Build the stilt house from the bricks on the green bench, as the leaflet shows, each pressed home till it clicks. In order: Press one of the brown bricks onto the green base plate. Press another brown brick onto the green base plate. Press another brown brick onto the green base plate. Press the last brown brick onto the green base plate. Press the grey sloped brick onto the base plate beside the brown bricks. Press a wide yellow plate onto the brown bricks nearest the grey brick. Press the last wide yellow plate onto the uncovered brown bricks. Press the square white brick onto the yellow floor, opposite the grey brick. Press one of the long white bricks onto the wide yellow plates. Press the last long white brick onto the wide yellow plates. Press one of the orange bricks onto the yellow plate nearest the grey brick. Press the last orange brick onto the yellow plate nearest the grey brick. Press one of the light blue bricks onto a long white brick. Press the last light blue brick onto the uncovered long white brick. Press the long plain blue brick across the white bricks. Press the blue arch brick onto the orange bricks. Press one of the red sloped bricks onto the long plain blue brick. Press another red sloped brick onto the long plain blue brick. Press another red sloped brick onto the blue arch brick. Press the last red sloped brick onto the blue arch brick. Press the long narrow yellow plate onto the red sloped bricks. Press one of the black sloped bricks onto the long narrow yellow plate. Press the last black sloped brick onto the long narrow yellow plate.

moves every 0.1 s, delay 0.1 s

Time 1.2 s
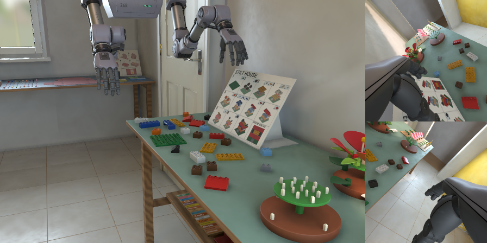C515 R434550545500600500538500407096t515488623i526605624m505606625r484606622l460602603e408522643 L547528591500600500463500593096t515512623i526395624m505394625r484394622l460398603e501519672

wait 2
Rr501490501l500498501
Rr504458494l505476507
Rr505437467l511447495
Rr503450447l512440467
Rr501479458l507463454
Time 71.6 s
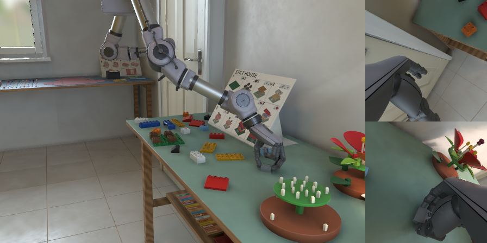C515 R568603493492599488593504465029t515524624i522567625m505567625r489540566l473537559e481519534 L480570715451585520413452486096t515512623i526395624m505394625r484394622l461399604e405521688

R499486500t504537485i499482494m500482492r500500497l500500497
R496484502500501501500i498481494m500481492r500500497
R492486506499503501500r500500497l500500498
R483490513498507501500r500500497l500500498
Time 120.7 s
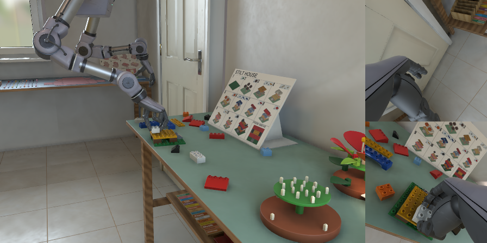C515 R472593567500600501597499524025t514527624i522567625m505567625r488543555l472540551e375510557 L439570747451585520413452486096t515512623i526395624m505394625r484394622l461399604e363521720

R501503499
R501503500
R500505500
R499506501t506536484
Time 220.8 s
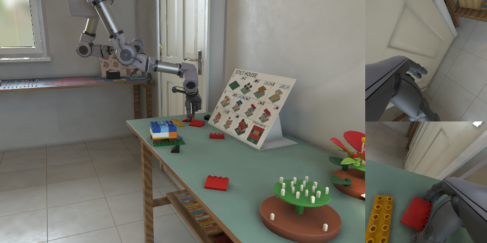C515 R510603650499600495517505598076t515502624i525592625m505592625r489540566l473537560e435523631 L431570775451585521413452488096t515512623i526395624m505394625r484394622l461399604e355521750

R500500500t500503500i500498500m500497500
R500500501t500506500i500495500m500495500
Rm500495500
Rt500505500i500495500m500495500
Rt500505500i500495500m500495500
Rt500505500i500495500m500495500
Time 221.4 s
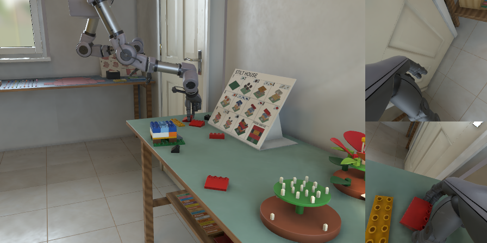C515 R510603650499600495517505598063t515508624i524586625m505586625r489540566l473537560e435523631 L431570775451585521413452488096t515512623i526395624m505394625r484394622l461399604e355521750

Rt500499500i500499500m500499500
Rt501515499i500494500m500494499r500500499l500500499
R500499500t502531495i499486499m500487497r500500497l500500497
R500492500t503542490i498480497m500481495
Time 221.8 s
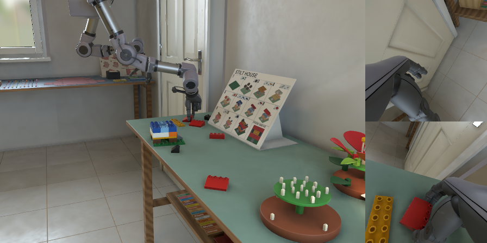C515 R510603650499600495517505598059t515511624i524584625m505584625r489540565l473537558e435523631 L431570775451585521413452488096t515512623i526395624m505394625r484394622l461399604e355521750

R500486499m500480495r500500497l500500497
R498483496t504541490i498477497m500478495r500500497l500500498
R496485490500499500500t504541489i498478497l500500498
R491487480500498500500r500500497l500500498
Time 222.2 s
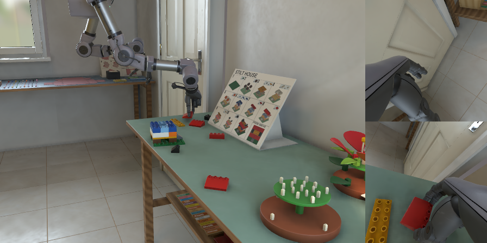C515 R509596649500600495516505599057t514511624i524583625m505583625r489540561l473537555e432524629 L431570775451585521413452488096t515512623i526395624m505394625r484394622l461399604e355521750

R487487470500497500500
R482488461501495501500t505542489r500501497l500501498
R480489455501494501500
R480490453500493500500
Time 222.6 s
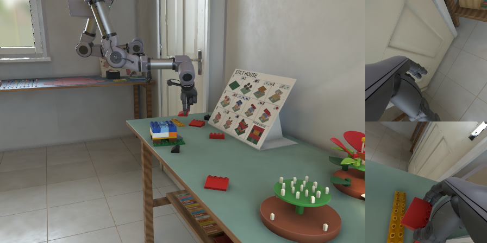C515 R502591633500600495510505599057t514511624i524583625m505583625r488541558l473538553e425526616 L431570775451585520413452488096t515512623i526395624m505394625r484394622l461399604e355521750

R480490453500492500500r500501498l500501499
R479489452500492500500
R480489453500492500500
R479490453500492501500t506542489m500479495r500501499l500501499
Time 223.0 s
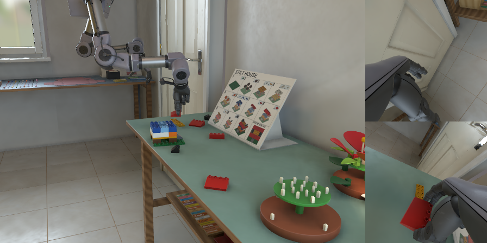C515 R492586613501600495498505600057t514511624i524583625m505583625r488542556l473539552e417523597 L431570775451585520413452488096t515512623i526395624m505394625r484394622l461399604e355521750

R479490453501492501500
R479490452500492501500
R480490453500493500500
R481491455500494500500
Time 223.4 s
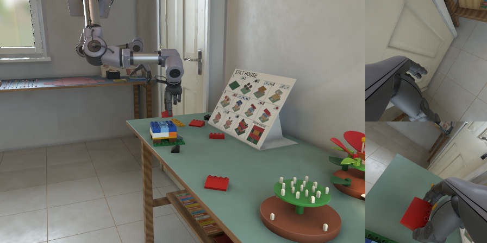C515 R483582594501600495487505599057t515511625i524583625m505583625r488543555l472540551e411515578 L431570775451585520413452488096t515512623i526395624m505394625r484394622l461399604e355521750

R481492457500495500500
R485495465500496500500
R488498473500497501500
R492503483
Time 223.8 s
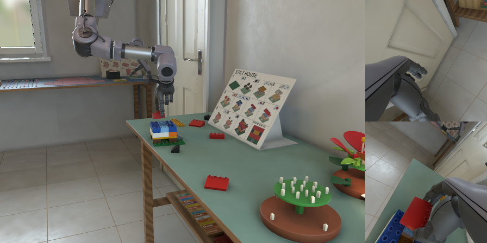C515 R476580578501600496480505598057t515511625i524583625m505583625r488543555l472540551e408505566 L431570775451585520413452488096t515512623i526395624m505394625r484394622l461399604e355521750

R496507492500499500500
R498506497
hold
R501500500
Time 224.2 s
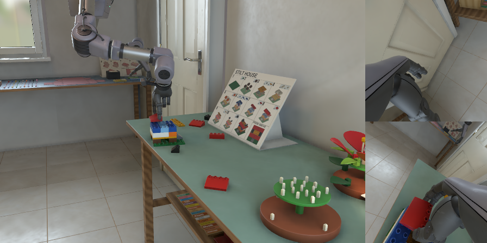C515 R474582576501600496479504598057t515511625i524583625m505583625r488543555l472540551e408505566 L431570775451585521413452488096t515512623i526395624m505394625r484394622l461399604e355521750

hold
R500501500
R500503499
R501506499
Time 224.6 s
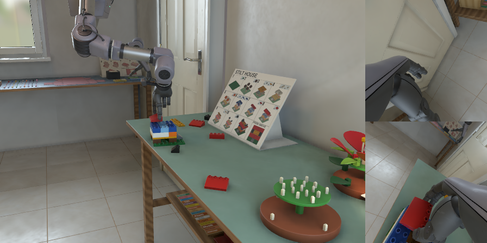C515 R475582576501600496480505598057t515511625i524583625m505583625r488543555l472540551e408505566 L431570775451585521413452488096t515512623i526395624m505394625r484394622l461399604e355521750

R501506500
R501504500
R500503500
R500503501
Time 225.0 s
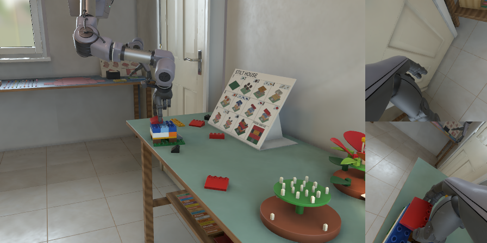C515 R475584576501600496479505598057t515511625i524583625m505583625r488543555l472540551e409507568 L431570775451585521413452488096t515512623i526395624m505394625r484394622l461399604e355521750

R500503501
R500504501t503542488m500480495
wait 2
R500502501t501522497i499489499m500489498
R500500501t501500500i500499500m500499500
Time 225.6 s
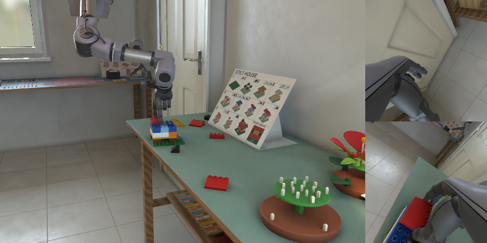C515 R475584576501600495479505598057t515511624i524583625m505583625r488543555l472540551e409507568 L431570775451585521413452488096t515512623i526395624m505394625r484394622l461399604e355521750

Rt500499500i500501500m500501500
hold
Rt500501500i500501500m500501500
Rt500501500i500501500m500501500
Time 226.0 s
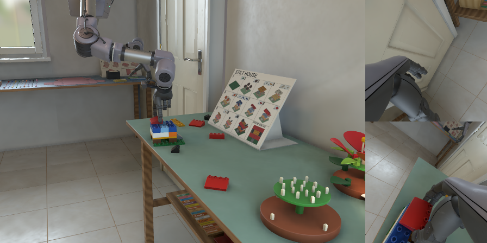C515 R475584576501600495480505598062t515508624i524585625m505585625r488543555l472540551e409507568 L431570775451585521413452488096t515512623i526395624m505394625r484394622l461399604e355521750

R500500500t500497500i500505500m500505500r500500501
Rt500492500i501508500m500508500r500498505l500499504
Rt500493500m500507500r500497506l501498505
R500495500t500497500i500503500m500503500r500498507l501498506
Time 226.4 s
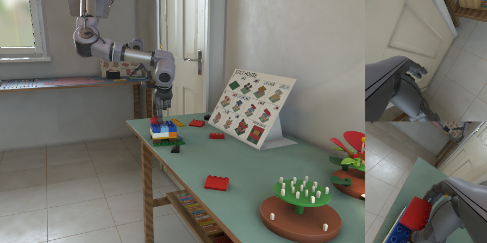C515 R475584576501600496480505598073t515503624i525591625m505591625r488541558l473539553e409507568 L431570775451585521413452488096t515512623i526395624m505394625r484394622l461399604e355521750

R500486501t500501500r500499506l500499504
R500483499500499499500i500498500m500498500l500500503
R500487497500498497500
R500491496501496496500l500500501
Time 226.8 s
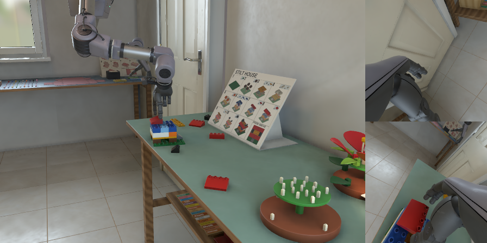C515 R475579576503600495479505598075t515502624i525592625m505592625r489540565l473538559e407503563 L431570775451585521413452488096t515512623i526395624m505394625r484394622l461399604e355521750

R500495495501496495500
R501496493501495493500
R501498491502494492500
R501499489503493490500
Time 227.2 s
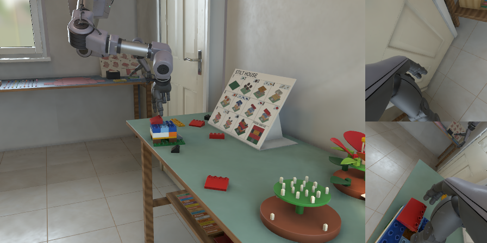C515 R476577574511599497473506596074t515502624i525591625m505591625r489540566l473538559e405498559 L431570775451585521413452488096t515512623i526395624m505394625r484394622l461399604e355521750

R502500488503492488500
R502500487503491487500
R501501487504491488500
R501502488504493490500
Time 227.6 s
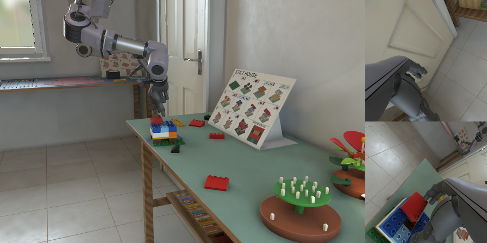C515 R477577569528596503462508592074t515502624i525591625m505591625r489540566l473538559e404492555 L431570775451585520413452488096t515512623i526395624m505394625r484394622l461399604e355521750

R502503490503495493500
R502505493502496495500
R501508495501497496500
R500509498
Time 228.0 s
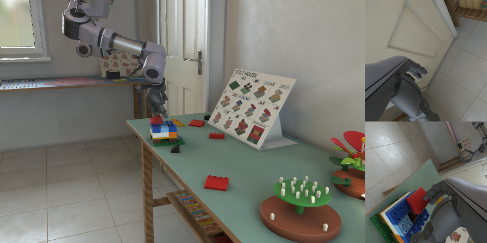C515 R478578565538592509456509590074t515502624i525591625m505591625r489540566l473538559e405493555 L431570775451585521413452488096t515512623i526395624m505394625r484394622l461399604e355521750

R500507500500499499500
R500508500
R498511501500500500500
R497515503
